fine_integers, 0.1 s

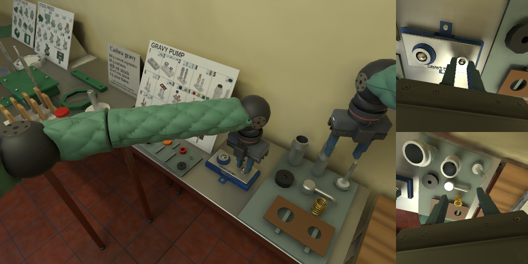R 784 -654 167, 0 0 -100, -1 -100 0, 58. L 798 -414 55, 0 0 -100, -56 -83 0, 22. Base. Camera 310 -368 637, 72 14 -68, 16 -99 -3
78420,-65367,16670,31404,-101,21,5821,79762,-41374,5495,29995,-9194,2,2178,0,0,0

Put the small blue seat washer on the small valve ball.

78413,-65369,16676,31406,-101,16,5821,79764,-41379,5493,29996,-9193,5,2678,0,4,0
